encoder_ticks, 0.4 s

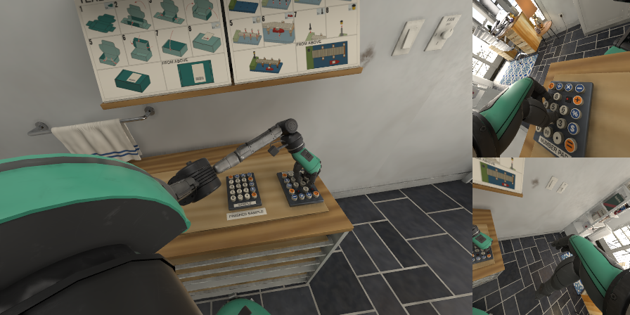R joints 130 29 -71 89 -96 106 -122, 482 -73 1281, 0 0 -100, 100 0 0, 96, tips 15 -12 123, 21 106 124, 4 106 125, -13 107 122, -28 104 102. L joints 52 30 -33 69 78 -87 -73, 558 179 796, 1 1 -100, 0 100 1, 8, tips 16 -30 125, 15 -62 126, 6 -45 64, -10 -43 57, -22 -41 52. Torso joints 224. Base. Head 43 34. Camera 129 60 1283, 51 56 -65, 67 -73 -10
3524,2380,1246,3057,959,3259,658,96,15,-12,123,21,106,124,4,106,125,-13,107,122,-28,104,102,2643,2387,1668,2838,2940,1061,1218,8,16,-30,125,15,-62,126,6,-45,64,-10,-43,57,-22,-41,52,224,0,0,2048,2537,2440

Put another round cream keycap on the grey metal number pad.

3524,2380,1246,3057,959,3259,658,96,15,-12,123,21,106,124,4,106,125,-13,107,122,-28,104,102,2655,2392,1668,2850,2939,1046,1234,12,16,-28,125,15,-65,126,6,-44,65,-10,-43,56,-22,-41,52,224,0,0,2048,2537,2440
